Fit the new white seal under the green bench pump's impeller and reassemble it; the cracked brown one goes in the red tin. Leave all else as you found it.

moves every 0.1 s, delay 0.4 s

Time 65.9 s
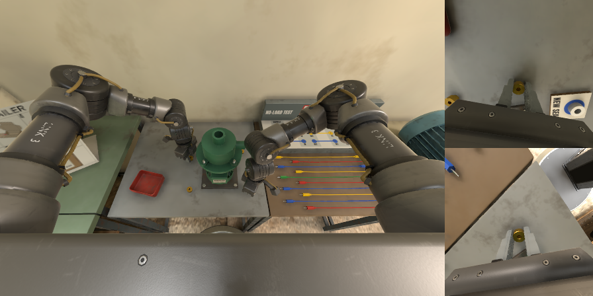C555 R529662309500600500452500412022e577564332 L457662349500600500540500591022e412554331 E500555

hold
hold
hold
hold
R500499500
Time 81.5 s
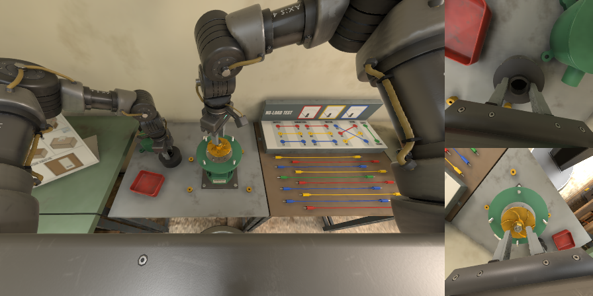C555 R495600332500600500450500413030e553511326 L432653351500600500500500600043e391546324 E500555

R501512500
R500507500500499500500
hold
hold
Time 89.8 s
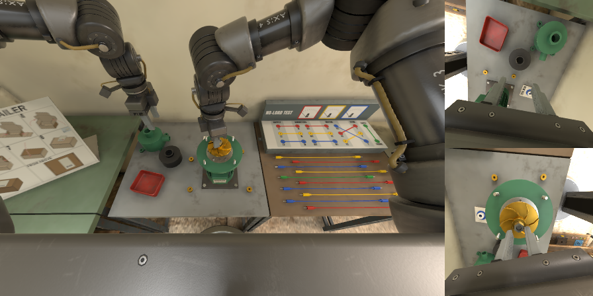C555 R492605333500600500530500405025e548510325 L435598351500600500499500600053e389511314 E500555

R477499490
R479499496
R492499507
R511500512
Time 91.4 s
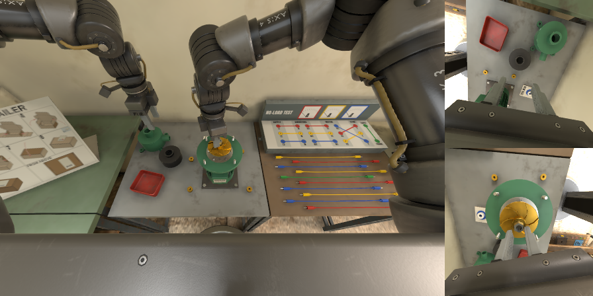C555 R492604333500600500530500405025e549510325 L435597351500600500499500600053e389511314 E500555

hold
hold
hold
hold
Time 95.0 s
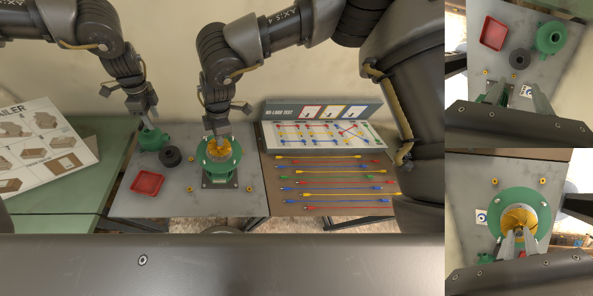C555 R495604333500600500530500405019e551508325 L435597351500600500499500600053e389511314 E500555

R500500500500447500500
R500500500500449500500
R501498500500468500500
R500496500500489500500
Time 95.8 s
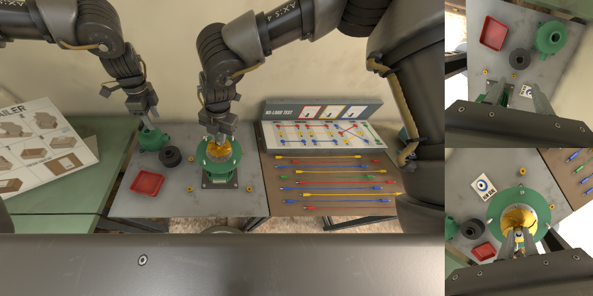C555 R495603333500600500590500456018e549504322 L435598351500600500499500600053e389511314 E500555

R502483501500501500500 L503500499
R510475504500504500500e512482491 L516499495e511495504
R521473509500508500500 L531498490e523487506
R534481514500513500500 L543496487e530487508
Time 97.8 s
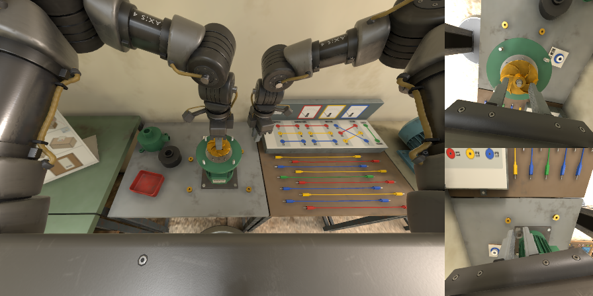C555 R533622349500600500521499402018e581518328 L495605332500600500499500600042e438511326 E500555

R500551500
R500543500e497539502
R499533500e502535499
R500523500e504529498
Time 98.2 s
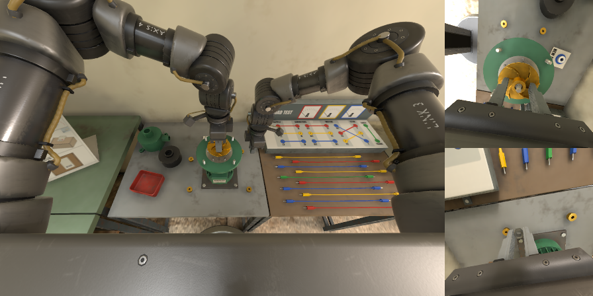C555 R532644349500600500507500400018e578535332 L495608332500600500499500600042e438514327 E500555

R501515499e504521498
R500507500e501509499
hold
hold
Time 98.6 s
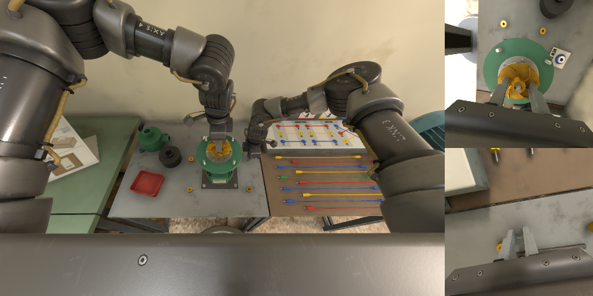C555 R533663349500600500507500400018e578555333 L495608332500600500499500600042e438514328 E500555

L500500500
R500501500500500500524 L501500500500500500460
L500500500500500500460
L500500500500500500460
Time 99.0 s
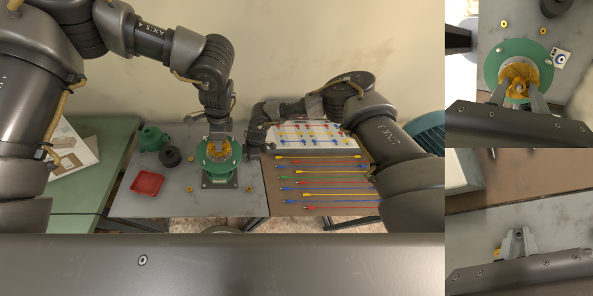C555 R533664350500600500507500400018e578557333 L495608333500600500499500600042e438514328 E500555

hold
L500500500500500500472
hold
R500498499 L500498500
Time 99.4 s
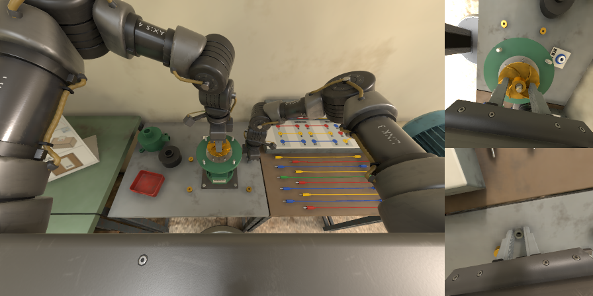C555 R533664349500600500507500400028e578557333 L495608332500600500499500600035e438514328 E500555

R500491500 L500493500
R500482500 L500487500
R500468500 L500484499
R500456499 L500483499
R500448499 L500484499
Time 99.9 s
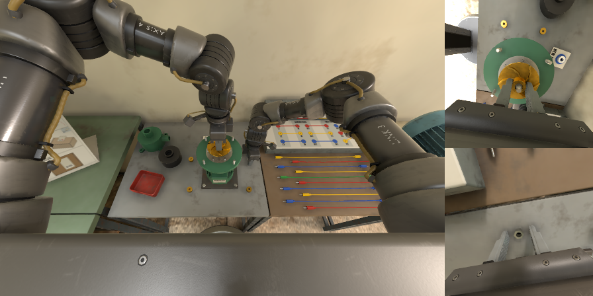C555 R532664349500600500507500400042e578557333 L495608332500600500499500600027e438514328 E500555

R500446500e507459497 L497484500e497487494
R500445500e505458495 L483490498e484489495
R499444499499501500500e505460493 L466496496e468494497
R499445499e505462492 L453499495e455498497
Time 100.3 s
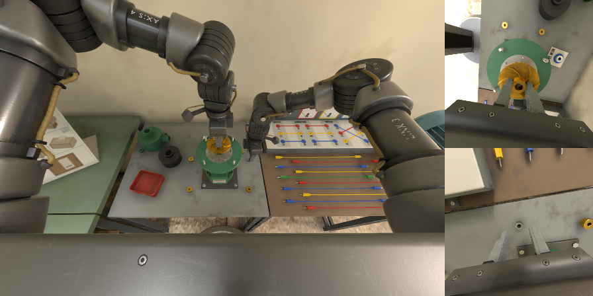C555 R533649349500600501507501400042e582545332 L495602332500600500499500600027e437509326 E500555

R498445500e504462490 L446500495e450499494
R494446498500501500500e499464490 L445501495e448500491
R489448495500502500500e492460488 L446503495e450502488
R477456489499502500500e480461489 L450511495e455509490
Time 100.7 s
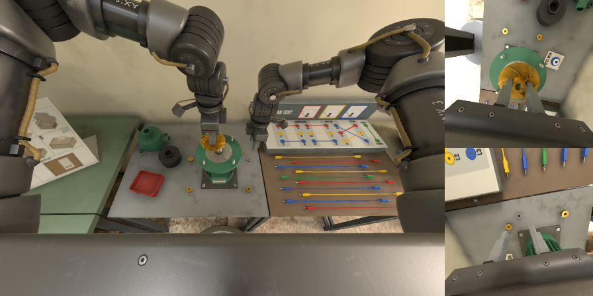C555 R532628349500600500506500400042e583531330 L487598332500600500499500600027e430506324 E500555

R465466484499502500500e471470493 L454523495e460518493
R456480480 L465537497e473527501
R451492479500501500500 L478547499e487536508
R450499478500502500500 L491552499e497538512
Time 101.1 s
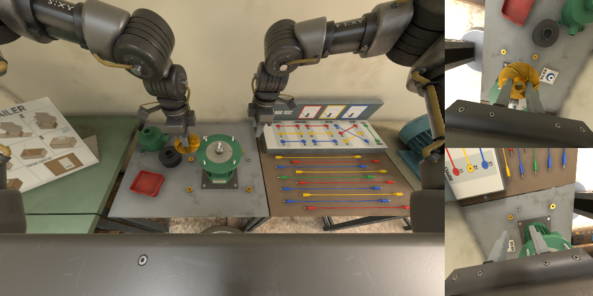C555 R529602348500600501504501400042e581510324 L462600329500600500499500600027e403508320 E500555

R453504479 L498553499e504539513
R464520482 L500554499
R476536488 L500554500
R488541495 L501554501
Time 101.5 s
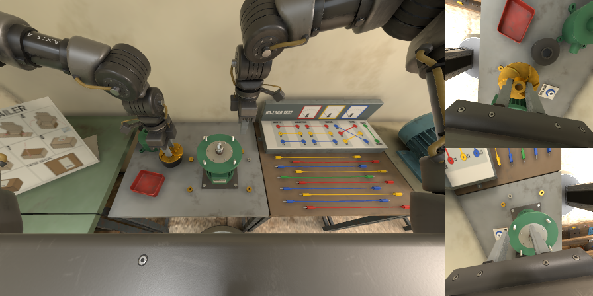C555 R513594340500600500502500400042e569506324 L450614328500600500499500600027e396518321 E500555

R497535500 L501552501
R501526500e499513505 L501545500e507534504
R501516499e498509503 L501534499
Re499507502 L501523499
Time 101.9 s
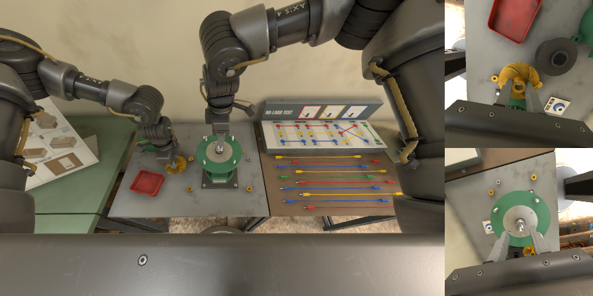C555 R496602333501600500501500400042e554511327 L449638328500600500500500600027e397536326 E500555

R500502499 L500514499
L500506500
L500501500
R501499500
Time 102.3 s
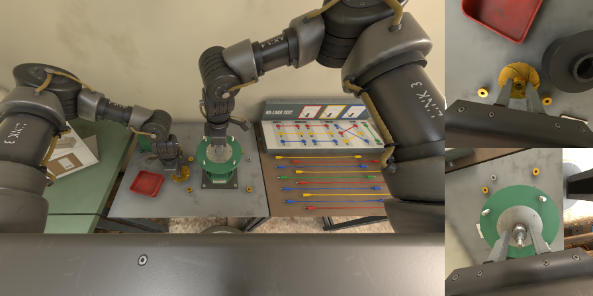C555 R495615332500600500501500400042e551520329 L449659328500600500500500600027e400554328 E500555

hold
hold
hold
R500500500500501500460 L500501500500500500518
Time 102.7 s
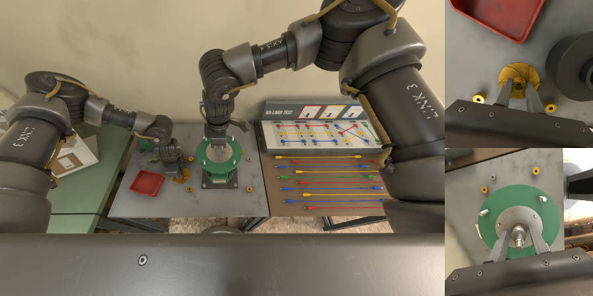C555 R495615333500600500501500400042e551520329 L448662328500600500500500600027e400555328 E500555

R500500500500501500460
R500500500500500500460
hold
R500500500500500500472
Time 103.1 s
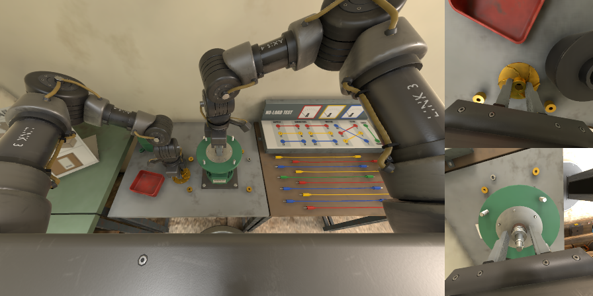C555 R495615333500600500501500400042e551520329 L448662328500600500499500600027e400555328 E500555

hold
R500496500 L500496500
R500488500 L501489500
R500476500 L501476500
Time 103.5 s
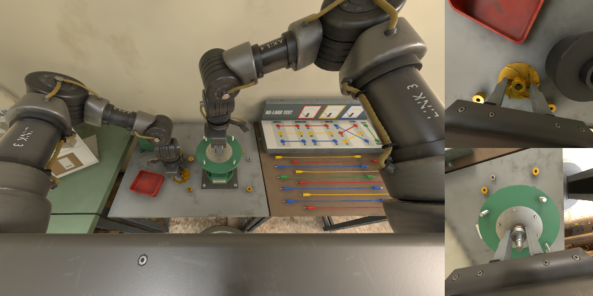C555 R495615333500600500500500400027e551520329 L448662328500600500499500600045e400555328 E500555

R500464500 L500463499
R505457499 L500454499
R513456497e516467487 L501450500e497458496
R526465493 L500447500
R541482490 L501445500
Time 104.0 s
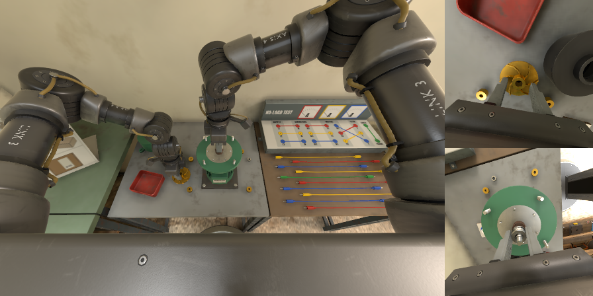C555 R495608333500600500500500400027e553514327 L449655328501600500499500600045e398548327 E500555

R550496489 L501446500
R552502489 L501447501
R550509489 L503447501e499457485
R546519489 L508448500
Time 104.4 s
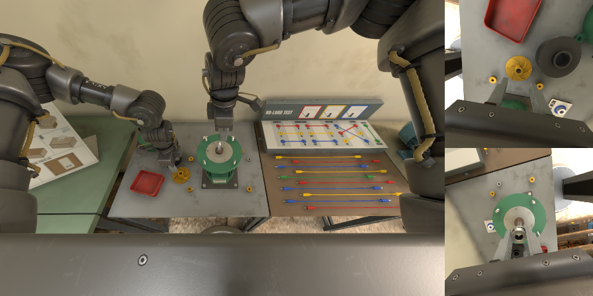C555 R501592331500600500500500400027e560504323 L449636328501600501499499600045e397534326 E500555

R536531491e529517501 L519454501
R525542495e516526507 L531462503
R514549498 L542473505
R506551500 L548487506
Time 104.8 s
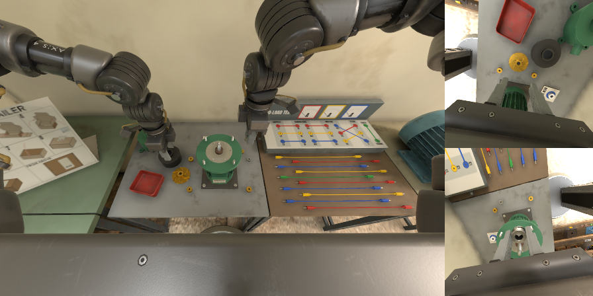C555 R523593326500600500500500400027e581505322 L449612328500600501499499600045e394516320 E500555

R501553500 L553495506
R500552500 L553499505
R500552499e493541510 L552503504e551502508
R500552499e493541507 L551508504e551505506
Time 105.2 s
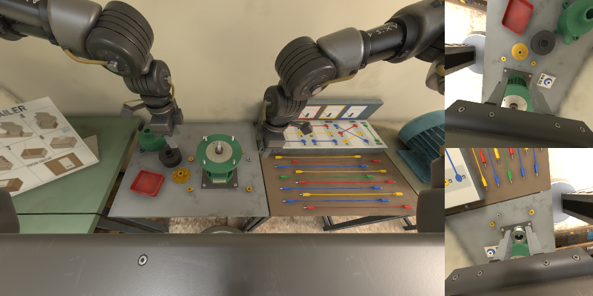C555 R534610324500600500500500400027e590516325 L461596329500600500499500600045e405504318 E500555

R499552500e494543505 L539521503
R500552500e495543503 L521538502e518513506
R499546501 L506544501e512530513
R499537500 L500539501
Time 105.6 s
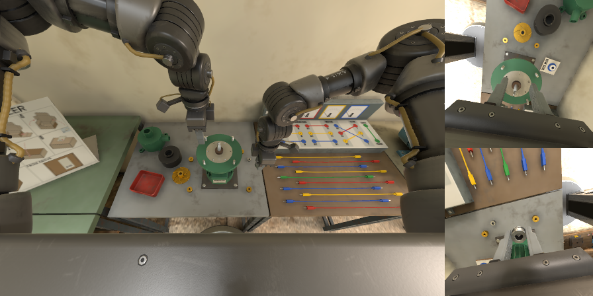C555 R535633324500600500500500400027e587535330 L484595331500600500499500600045e427504323 E500555

R500527500 L499530500
R500518500 L499520499
R500510499 L500511499
R500504499
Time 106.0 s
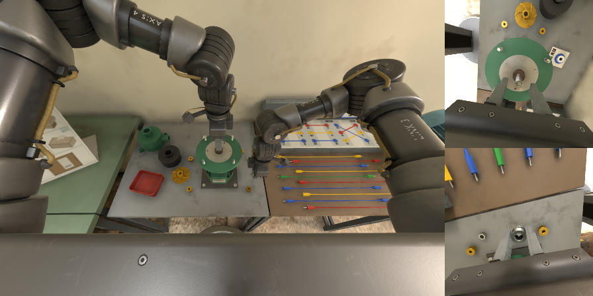C555 R534655324500600500500500400027e585552331 L495608332500600500499500600045e439512327 E500555

hold
hold
R500500500500500500514 L500500500500500500481
hold
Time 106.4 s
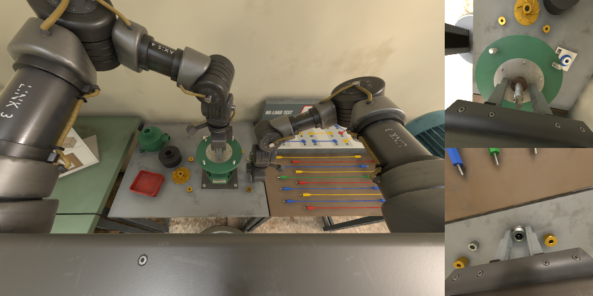C555 R535664324500600500500500400027e584560331 L495618332500600500499500600045e440520330 E500555

hold
hold
hold
hold
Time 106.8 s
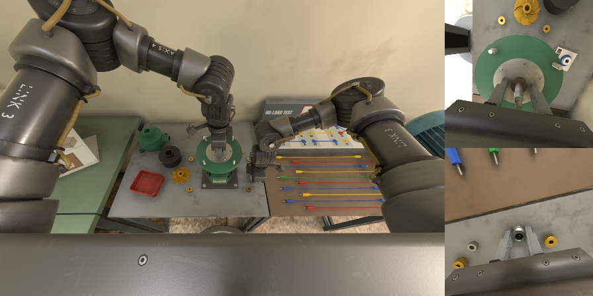C555 R535664324500600500500500400027e585560331 L495618332500600500499500600045e440521330 E500555

L500500500500500500494
hold
R500495500 L500496500
R499485500 L500489500
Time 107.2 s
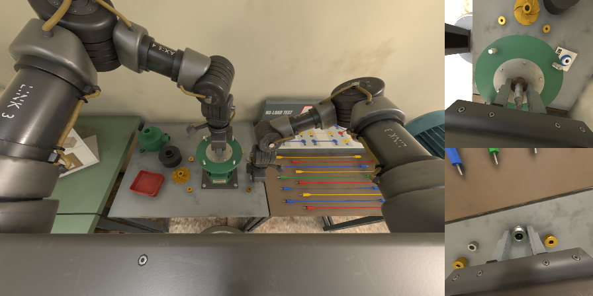C555 R535664324500600500500500400041e585560331 L495618332500600500499500600031e440521330 E500555

R499479500 L500477500
R499479500 L500465499
R500485499 L498456499e493467487
R500493500 L494451499
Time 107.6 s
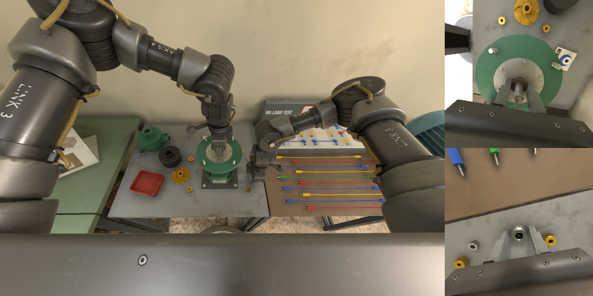C555 R535663324500600500500500400041e585560331 L495617332500600500500500600031e440520329 E500555

L483459497
L466476494
L453490492
L448498491
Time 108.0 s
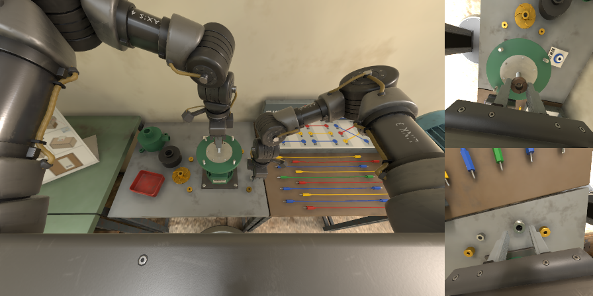C555 R535655324500600500500500400041e585553331 L494601332500600500500500600031e438510326 E500555

L448503490e452499491
L449508490e453502489
L452514490
L454521491
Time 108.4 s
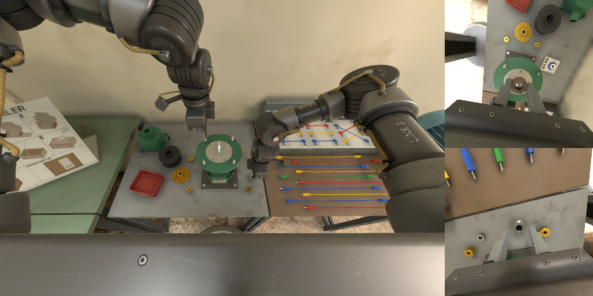C555 R534655324500600500500500400041e585553331 L479592330500600500499500600031e424502321 E500555

L457527493
L459532493
L463535493
L465537493e472526494
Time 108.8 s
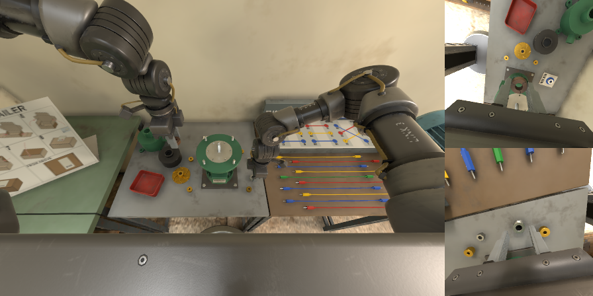C555 R534655324500600500500500400041e585553332 L458596325500600500500500600031e402504318 E500555

L466538494e473528493
L466538494
L465539493
L465538493
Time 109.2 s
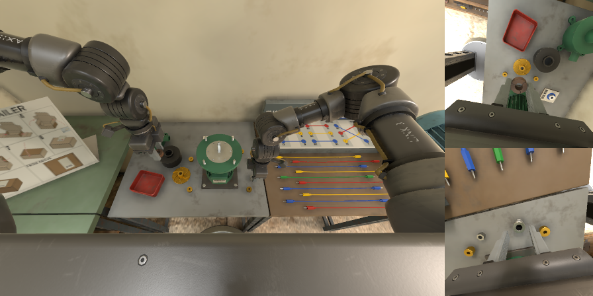C555 R534655324500600500500500400041e585553331 L440611322500600500500500600031e387515315 E500555

L466538494
L468539494
L474537495e480533483
L482533496e487530489
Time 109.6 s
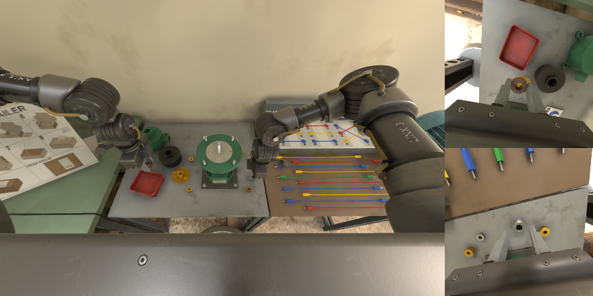C555 R534655324500600500500500400041e585553331 L426628319500600500500500600031e374529311 E500555

R500499500 L491522498
L497509500
L500502500
hold
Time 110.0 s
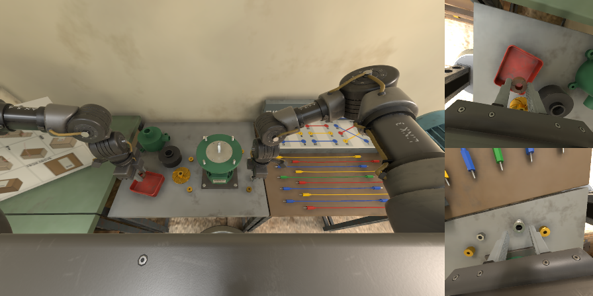C555 R534655324500600500500500400041e585553331 L413644317500600500500500600030e363543303 E500555

hold
hold
R500511500 L507510499
R500521500 L512521498
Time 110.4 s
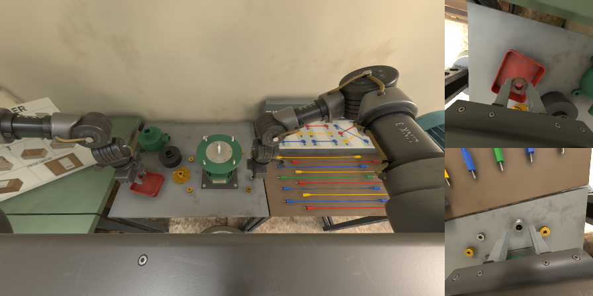C555 R534655324500600500500500400041e585554331 L411649317500600500500500600030e361548301 E500555

R501522500 L509527499
R501517500 L503528500
R500509500 L500523500
L499516500
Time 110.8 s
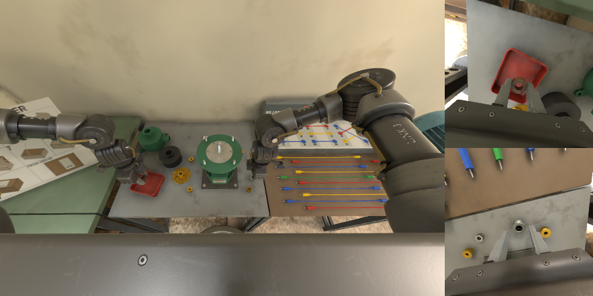C555 R534660324500600500500500400041e585557331 L414653317500600500499500600030e364551304 E500555

L500507500
hold
hold
R500500500
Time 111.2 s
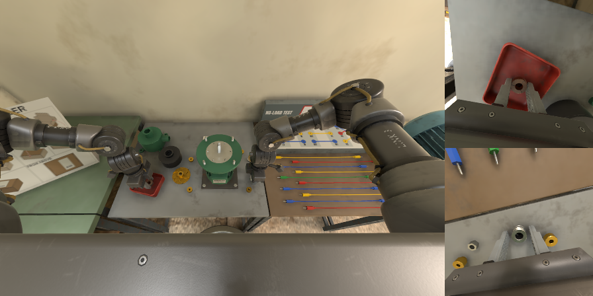C555 R535664324500600500500500400041e585561331 L415662317500600500499500600030e366557305 E500555

L500500500500500500511
hold
hold
hold
L500499500
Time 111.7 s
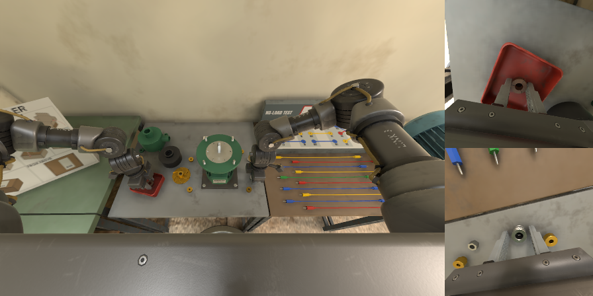C555 R534664324500600500500500400041e585561331 L415664317500600500499500600030e366559305 E500555

L500492500
L500482500
L501469499e497476500
L502458500500501501500
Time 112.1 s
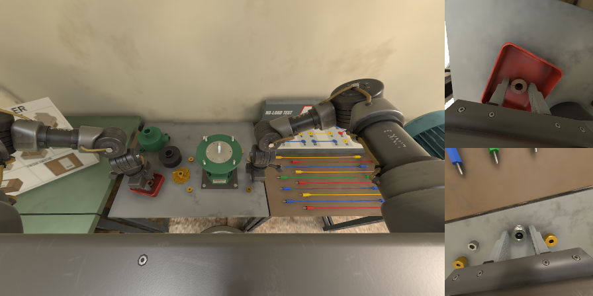C555 R534664324500600500500500400041e585561331 L415664317500600500500500600041e366559305 E500555

L507452505500505501500
L515455512500511501500
L527471521500520502500
L537487530500528504500
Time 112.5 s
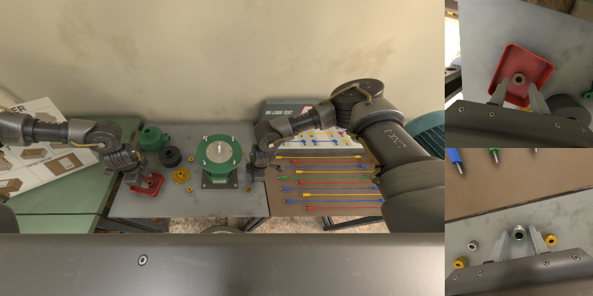C555 R534664324500600500500500400041e585561331 L415653317500600500500500600041e365553305 E500555

L543496534500531504500
L544499535501532503500e553493533
L541500536502532503500
L538499539503533503500
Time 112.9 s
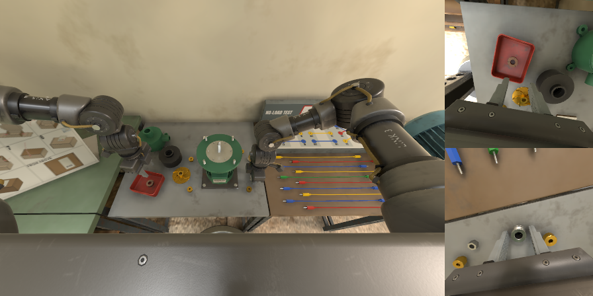C555 R535664324500600500500500400041e585561331 L426637325497600501528500596041e375540314 E500555

L533500544503533502500
L529500548503533502500
L527500549504532501500
L529500547504533501500
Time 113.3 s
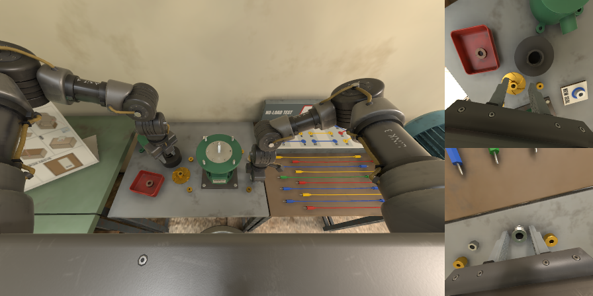C555 R534664324500600500500500400041e585561331 L443637341493600506569501572041e397538326 E500555

L533499544504533501500e536498508
L538499540504532500500e539499507
Re498497501 L544500535505532499500e538499505
L546504528505531499500e538505504
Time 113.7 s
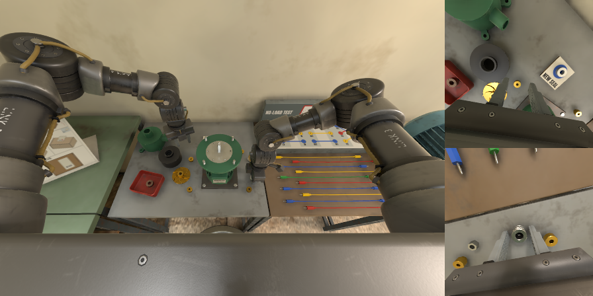C555 R534664324500600500500500400041e585561331 L454637359495599512593500537041e408538330 E500555

L537518520504525499500
L527534513502518499500
L513539506501509500500
L503533502
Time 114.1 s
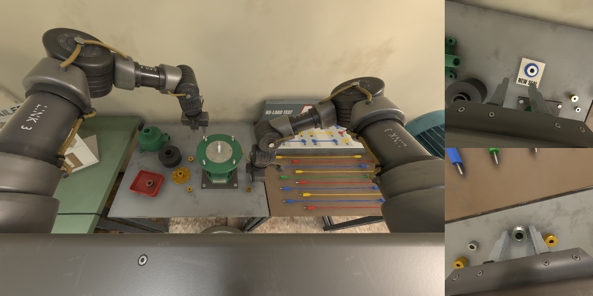C555 R534664324500600500500500400041e584560331 L472637375502598518599500489041e424538333 E500555

L498520500
L499507499
hold
hold
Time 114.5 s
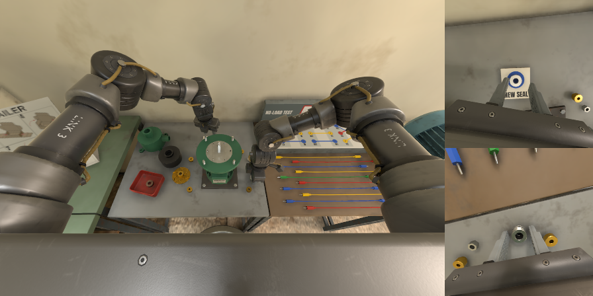C555 R534664324500600500500500400041e584560331 L482652380506598519594500467041e437550334 E500555

L497510498500500500505
L495520497
L495520498
L498514499
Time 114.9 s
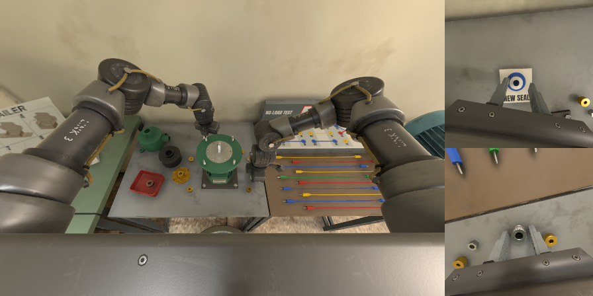C555 R534664324500600500500500400041e584560331 L482654380507598519594500467041e438551334 E500555

L500507499
hold
hold
hold
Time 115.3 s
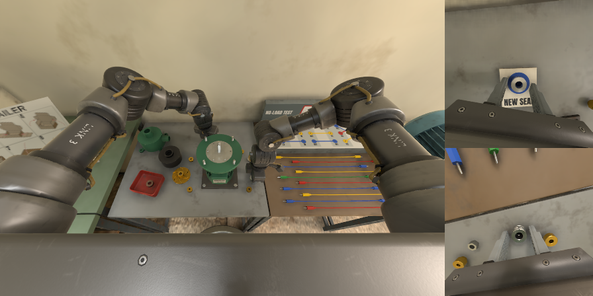C555 R535664324500600500500500400041e584560331 L480661379507598519594500467046e438557333 E500555

hold
hold
L500500500500500500480
hold
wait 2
